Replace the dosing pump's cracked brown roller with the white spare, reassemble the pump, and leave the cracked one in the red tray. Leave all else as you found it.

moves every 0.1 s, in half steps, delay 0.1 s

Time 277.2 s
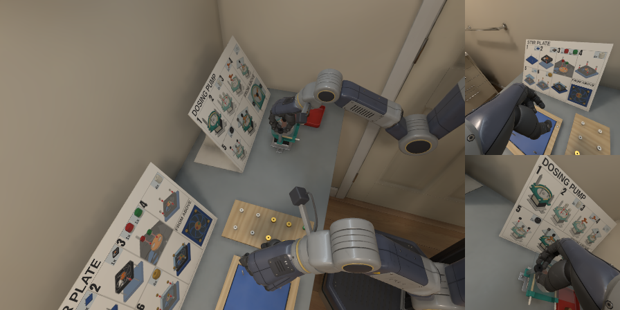C553 R524674402500600500419500559011t514533624i524561626m507558625r490541558l478541553e615658375 L498652295478588542589500546015t515474624i515432625m506457574r490460566l479461559e590662277

R498498492502610499500
R496498493502610499500
R497498495501612498500t505513496i498491497r499502499
R497498495499610498500
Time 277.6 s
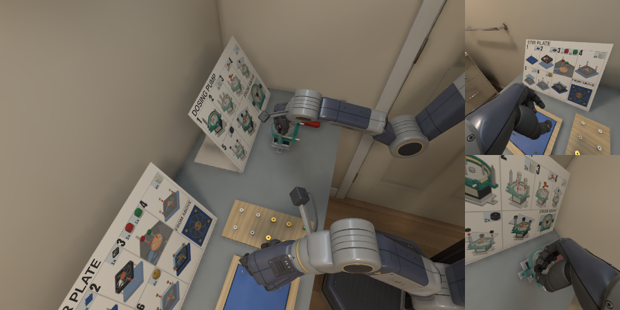C553 R524674402499600500490500599011t513533624i524560625m507558624r490542556l478542551e603652370 L499652295478588542589500546015t515474624i515432625m506457574r490460566l479461559e590662277

R495498497500610500500
R495498497502604499500
R497496497501564498500t507514496
R499496496499522498500
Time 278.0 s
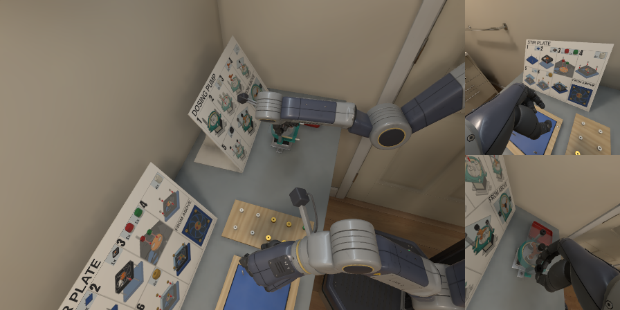C553 R523674401500600501564500577011t513533624i524559625m507559625r489543556l478542551e582634367 L498652295478588542589500547015t515474624i515432625m506457574r490460566l479461559e590662277

hold
hold
R499496498500494500500t505510497i498494498m499494498
R499496498500488500500t501503499i499498499m500498499
